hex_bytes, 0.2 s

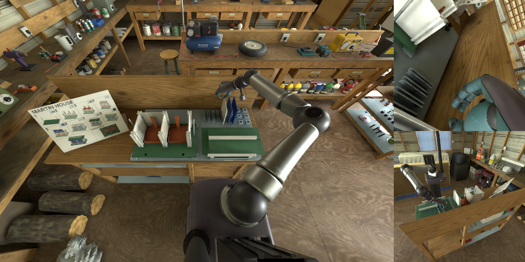R 171 604 685, 1 93 36, -99 -3 13, 15, tips 15 31 125, 24 61 125, 7 62 125, -10 40 66, -22 39 60. Base. Head 0 56. Camera 809, 0 83 56, 100 0 0

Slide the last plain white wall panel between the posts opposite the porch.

8287558EF780778705D67800800800800800800800800800800800800800800800800800800800800
